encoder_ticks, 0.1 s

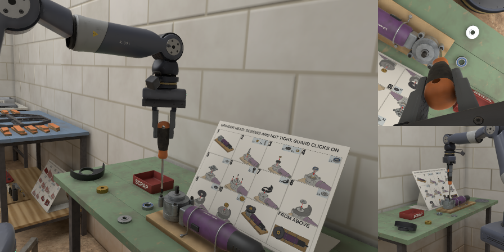R joints -14 29 64 0 87 -59, 531 115 255, 1 -1 -100, -95 30 -1, 31. Torso joints 453. Camera 348 -617 411, 32 93 -17, 95 -32 6
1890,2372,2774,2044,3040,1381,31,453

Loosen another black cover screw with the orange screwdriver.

1890,2372,2775,2044,3038,1712,0,453
